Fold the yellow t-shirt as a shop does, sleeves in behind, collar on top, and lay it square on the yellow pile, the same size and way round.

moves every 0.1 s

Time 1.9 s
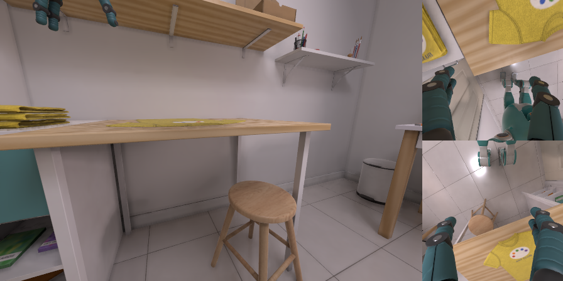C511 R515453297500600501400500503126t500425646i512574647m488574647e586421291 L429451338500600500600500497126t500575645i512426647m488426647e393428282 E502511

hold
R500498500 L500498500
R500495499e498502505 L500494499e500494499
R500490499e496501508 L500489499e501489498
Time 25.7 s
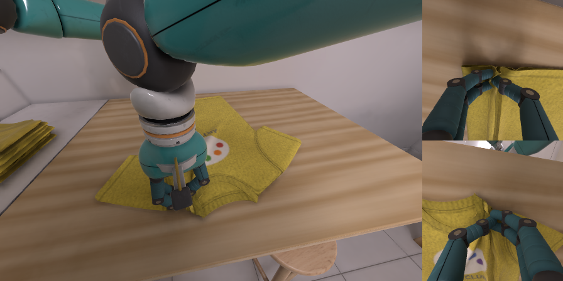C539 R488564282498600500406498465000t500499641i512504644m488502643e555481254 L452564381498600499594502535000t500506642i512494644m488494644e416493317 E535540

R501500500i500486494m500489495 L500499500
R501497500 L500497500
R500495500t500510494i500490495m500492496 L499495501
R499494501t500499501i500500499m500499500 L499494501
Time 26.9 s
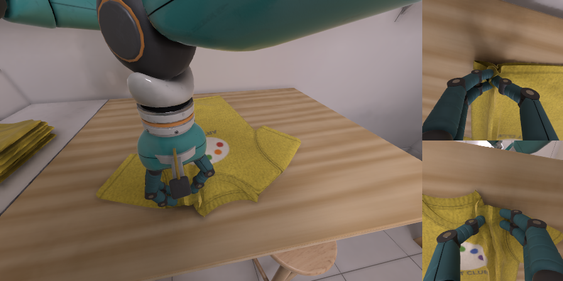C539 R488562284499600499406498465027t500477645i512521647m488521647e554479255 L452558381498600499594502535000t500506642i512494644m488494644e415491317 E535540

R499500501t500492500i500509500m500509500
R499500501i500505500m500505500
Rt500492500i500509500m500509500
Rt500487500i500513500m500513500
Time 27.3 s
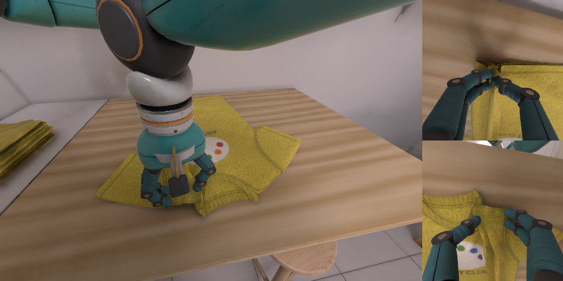C539 R488562284498600499406498465043t500469645i512529647m488529647e554479255 L452558381499600499594502535000t500506642i512494644m488494644e415490317 E535540

hold
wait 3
Rt500498500i500502500m500502500
Ri500502500
hold
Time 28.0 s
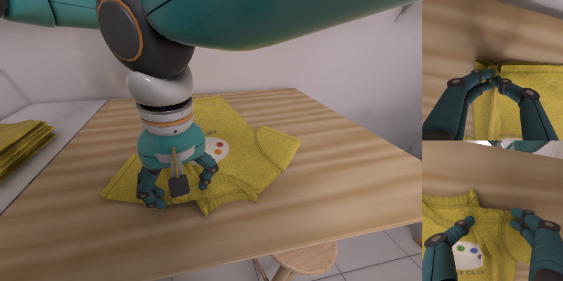C539 R488562284498600499406498465065t500458645i512540647m488540647e554479255 L452558381499600499594502535000t500506642i512494644m488494644e415490317 E535540

hold
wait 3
R498499504502500496500
R496498507503500491500
R496500506503500490500
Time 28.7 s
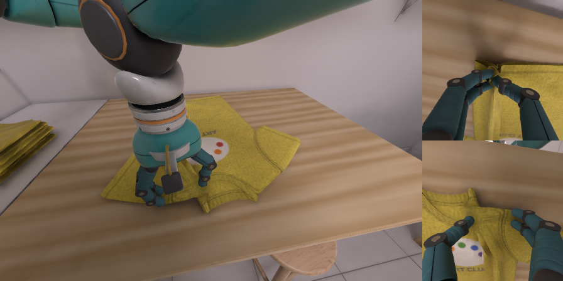C539 R487562286505600502406505465065t500458645i512541647m488540647e549478256 L452558381498600499594502535000t500506642i512494644m488494644e414490317 E535540

R497502504503500491500
R498504502502500495500
R499504501e493498501
R497503499
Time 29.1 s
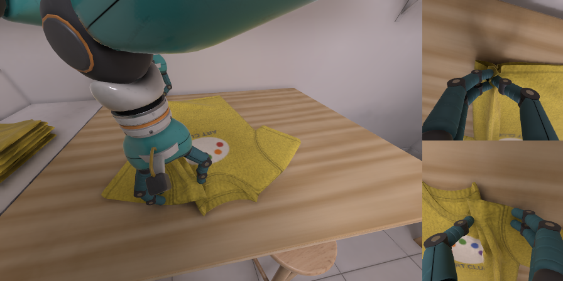C539 R487563287513599505407514465065t500458645i512541647m488540647e543477256 L452558381499600499594502535000t500506642i512494644m488494644e415490317 E535540

R495501498m500501500
R491501497
R489501496
R488501495m500503500
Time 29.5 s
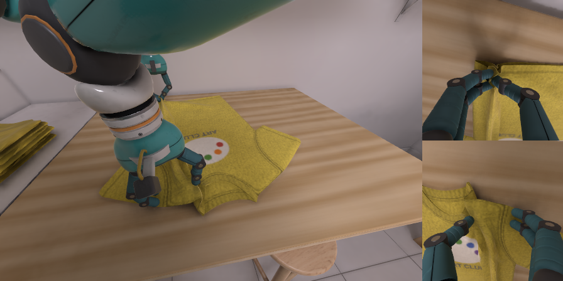C539 R483563286513599505407514465064t500458645i512540647m488539646e541477256 L452558381499600499594502535000t500506642i512494644m488494644e415490317 E535540

R488501495
R488501495
R488501495m500503500
R488501496m500504500
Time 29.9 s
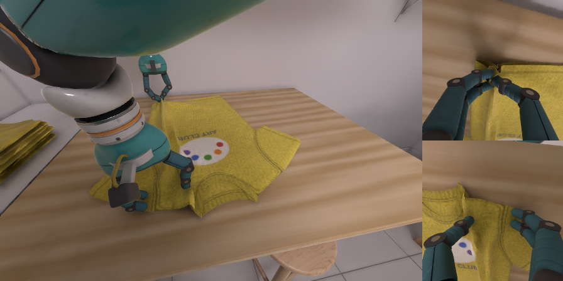C539 R478563284513599505407514466065t500458645i512540647m488539646e537478256 L452558381499600499594502535000t500506642i512494644m488494644e415490317 E535540

R489501496
R492501496
R494500497m500503501
R496496498
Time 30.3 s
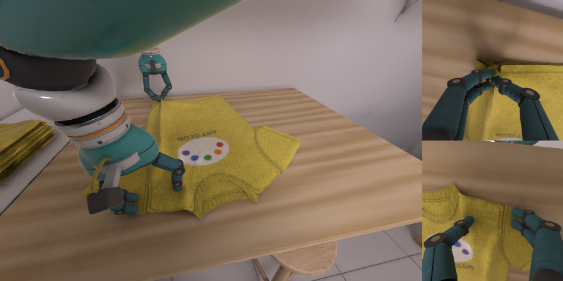C539 R475563283513599505407514466065t500458645i512540647m488541646e534478256 L452558381499600499594502535000t500506642i512494644m488494644e415490317 E535540

R498492499
R504490500499500504500m500499500
R510490501497500509500
R516494503496500510500m500498500
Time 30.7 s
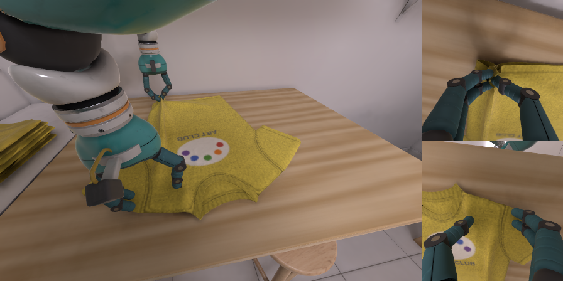C539 R476559282506600503406507465066t500458645i512541647m488542647e540477257 L452558381499600499594502535000t500506642i512494644m488494644e415490317 E535540

R518500503497500508500m500498500
R514504502498500505500
R510505502
R505503501
